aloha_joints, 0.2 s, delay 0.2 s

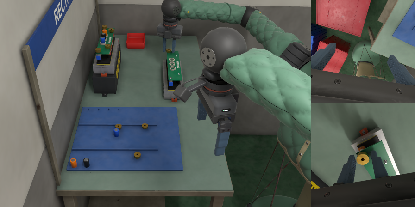R joints 119 101 -103 121 -87 105 -43, 484 -647 116, 0 0 -100, -89 45 0, 32. L joints 135 50 -104 114 -56 98 -118, 606 208 368, 0 0 -100, 0 -100 0, 110. Torso joints 504. Base. Camera 853 729 876, -17 -77 -61, -98 21 2
[2.351, 0.870, -1.822, 1.983, -0.981, 1.702, -2.052, 1.00, 2.070, 1.764, -1.803, 2.106, -1.521, 1.834, -0.745, 0.29, 0.504, 0.000, 0.000, 0.000]

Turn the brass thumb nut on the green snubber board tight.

[2.352, 0.870, -1.822, 1.982, -0.980, 1.703, -2.052, 1.00, 2.064, 1.764, -1.797, 2.108, -1.524, 1.830, -0.764, 0.00, 0.504, 0.000, 0.000, 0.000]
